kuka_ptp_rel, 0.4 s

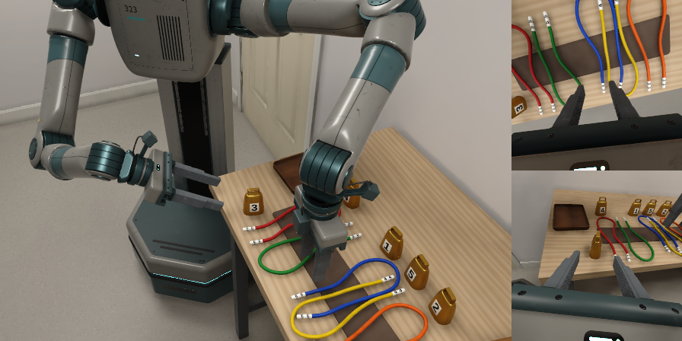R joints 44 2 -51 98 -99 74 -40, 457 247 76, -30 82 -49, 94 34 -1, 70. L joints -57 127 35 87 -67 66 -41, 617 494 91, -2 0 -100, 87 49 -2, 50. Torso joints 638. Camera 1146 491 814, -72 -15 -68, -21 98 0

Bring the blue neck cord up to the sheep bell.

R: PTP_REL {A1 -0.49, A2 -1.22, A3 -1.20, A4 -1.11, A5 -1.46, A6 -0.97, A7 -0.44}
L: PTP_REL {A1 -0.56, A2 1.74, A3 -3.72, A4 -0.70, A5 2.22, A6 -3.91, A7 -1.30}
